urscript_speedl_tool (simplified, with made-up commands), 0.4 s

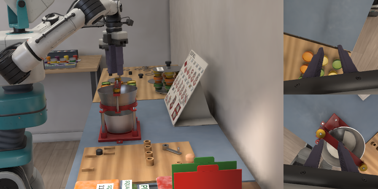R -117 322 1612, 1 100 0, 55 0 -83, 40. L -160 393 1993, 1 100 0, -89 1 -45, 40. Base. Camera 571, -1 26 97, 100 4 0

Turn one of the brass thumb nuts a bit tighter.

right: speedl(in_tool([-0.058, 0.086, -0.002, -0.01, -0.01, -1.66]), a=5)
right: rq_move(175)
left: speedl(in_tool([0.000, 0.000, 0.000, 0.00, 0.00, 0.00]), a=5)
left: rq_move(175)
set_base([0.000, 0.000, 0.000])
